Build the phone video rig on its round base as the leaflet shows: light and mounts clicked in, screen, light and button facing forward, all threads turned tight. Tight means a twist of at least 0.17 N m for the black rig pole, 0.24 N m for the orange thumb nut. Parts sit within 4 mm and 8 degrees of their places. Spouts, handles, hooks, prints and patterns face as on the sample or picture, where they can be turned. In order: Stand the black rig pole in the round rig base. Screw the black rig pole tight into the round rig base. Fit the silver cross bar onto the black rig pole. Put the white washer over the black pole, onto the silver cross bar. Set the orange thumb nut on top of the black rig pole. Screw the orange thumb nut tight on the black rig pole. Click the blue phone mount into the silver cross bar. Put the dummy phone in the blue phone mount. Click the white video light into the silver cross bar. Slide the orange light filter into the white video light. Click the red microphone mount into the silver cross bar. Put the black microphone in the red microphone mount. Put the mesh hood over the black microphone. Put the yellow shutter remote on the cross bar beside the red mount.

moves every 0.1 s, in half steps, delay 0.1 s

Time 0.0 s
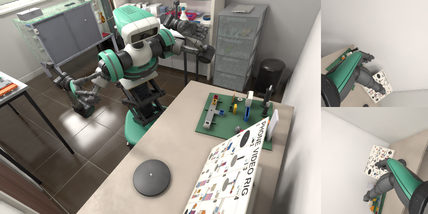C543 R425600398598482503507520402096t515488623i521606624m504606625r487607622l472604602e361681456 L530586468501486401403474502096t515512623i521394624m504394625r487393622l472396602e559650525

hold
R500494502 L500494502
R497482503e502486500 L497482503e489494494
R497468505498500500500e503472505 L497468505498500500500e475492491
R495456505e504458511 L494456507e465488492
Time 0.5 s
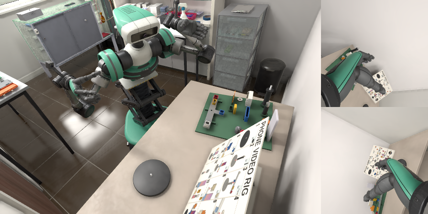C543 R425597398598482503507519402096t515488623i521606624m504606625r487607622l472604602e361678456 L530582469501485401403474503096t515512623i521394624m504394625r487393622l472396602e557648523

R497450505e502450511 L497452505e461484492
R497442503500500500500e499442506 L498442502e458476487
R500444500e498444508 L500446500e459474491
R500448498e498446510 L500450500e464474498
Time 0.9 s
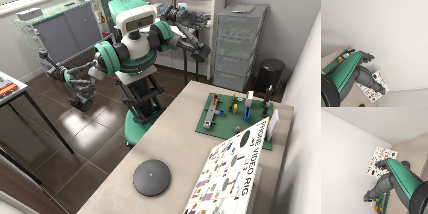C543 R424585399598482504507518402096t515488623i521606624m504606625r487607622l472604602e361667457 L529571470501485401403474503096t515512623i521394624m504394625r487393622l472396602e549644521

R500454500e499450512 L500454500e468476505
R500456502e499452512 L500456500500500498500e468476505
R500456500e500452510 L500456500e468476505
R500456498e500452510 L500456498500500500500e469474503
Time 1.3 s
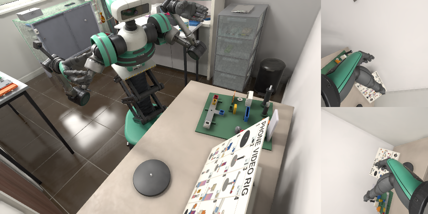C543 R424576399598482504507518402096t515488623i521606624m504606625r487607622l472604602e361656459 L530562470501485401403475503096t515512623i521394624m504394625r487393622l472396602e542638522

R500456498e500452510 L500456498e469472503
R500458500e500454510 L500458498e467474503
R500458500e500454510 L500460500e467474503
R502462498e502456511 L502462500e466474505
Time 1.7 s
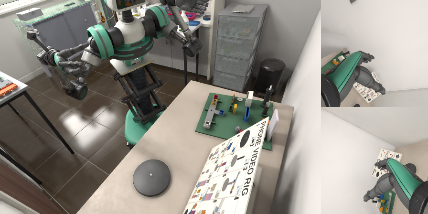C543 R424567399598482504507518402096t515488623i521606624m504606625r487607622l472604602e361646461 L530553469501485401403475503096t515512623i521394624m504394625r487393622l472396602e535632523

R502460498e500454508 L502460498e463472500
R502460498e500456508 L502460498e462472498
R500460498e501456506 L501462496502500500500e458474495
R500464498e502458509 L501464496e452476494
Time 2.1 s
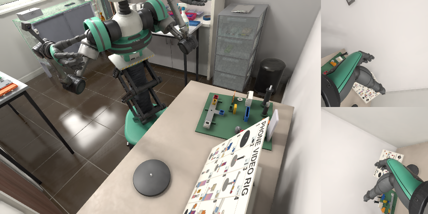C543 R424559398598482504507519402096t515488623i521606624m504606625r487607622l472604602e361637462 L530545469501485401403475503096t515512623i521394624m504394625r487393622l472396602e528627523

R500470498502500500500e504462511 L501472496e449482499
R502482498e504474511 L500482498e447494497
R502494498e503488507 L500494498e455502490
Re502500500
